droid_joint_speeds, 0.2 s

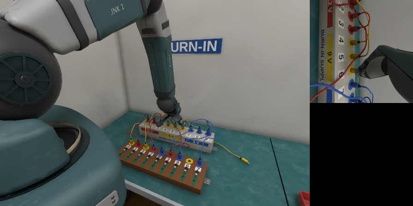R joints -16 61 105 -35 -48, 625 152 94, 44 -34 -83, 60 80 0, 0, tips 7 46 124, 18 43 123, 6 45 65. Torso joints 798. Base. Camera 62 -236 508, 64 66 -39, 70 -71 -6

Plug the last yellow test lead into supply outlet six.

[0.00, -0.01, 0.01, 0.00, 0.00, 1.00, -0.006, -0.095, 0.027, -0.017, 0.096, 0.034, 0.000, 0.001, 0.023, 0.000, 0.000, 0.000, 0.00]
